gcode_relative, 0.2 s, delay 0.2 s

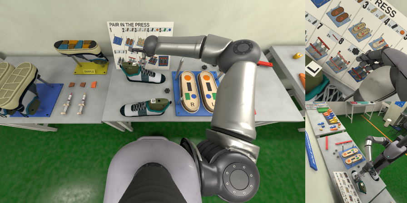R 593 53 990, 2 28 -96, 100 -9 0, 81, tips 12 -10 103, 18 89 104, 4 89 106, -10 90 102. Base. Head 0 66. Camera 111 -1 1443, 41 0 -91, 0 -100 0

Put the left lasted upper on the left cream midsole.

G91 G1 X2.0 Y9.2 Z-33.2
